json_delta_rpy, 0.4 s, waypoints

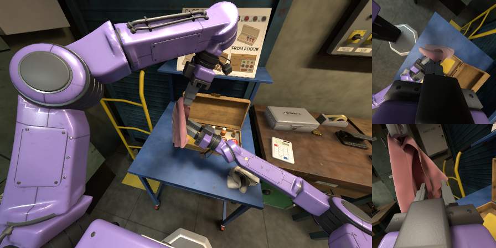R 492 128 1048, 22 94 27, 96 -17 -20, 37. L 475 116 1176, -16 34 -93, 90 44 0, 2. Base. Camera 129 22 1410, 69 20 -69, 27 -96 0

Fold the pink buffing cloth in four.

{"right": {"position": {"x": 1.2, "y": 5.3, "z": 1.5}, "rotation": {"roll": -0.1, "pitch": -0.1, "yaw": 0.1}}, "left": {"position": {"x": 0.0, "y": -0.1, "z": 0.1}, "grip": 0.03}, "base": {"forward": 0.1, "left": 0.0, "turn_left": 0.0}}
